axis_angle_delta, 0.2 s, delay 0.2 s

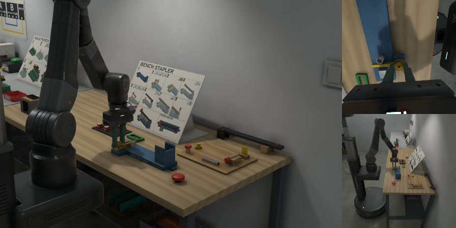R 364 51 53, 0 0 -100, -100 -1 0, 25. Base. Camera -596 -1212 668, 67 68 -30, 72 -70 2

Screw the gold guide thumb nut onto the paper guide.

position: 0.0 -0.1 -0.5; rotation: -0.07 -0.15 -0.99 0.5; gripper: 1.5
